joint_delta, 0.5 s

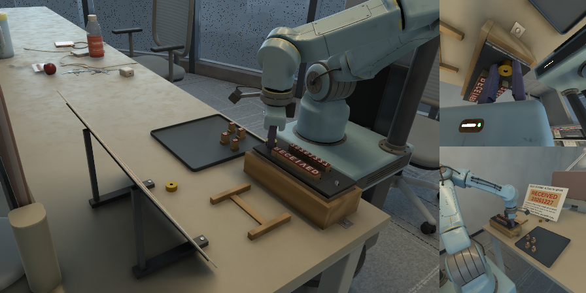R joints -79 50 -91 132 36 77 157, 390 105 833, 0 1 -100, -69 -72 0, 23. Torso joints 370. Camera 931 608 1211, -54 -69 -49, -80 59 5

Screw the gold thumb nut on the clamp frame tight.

R501537480499500541525496 T501
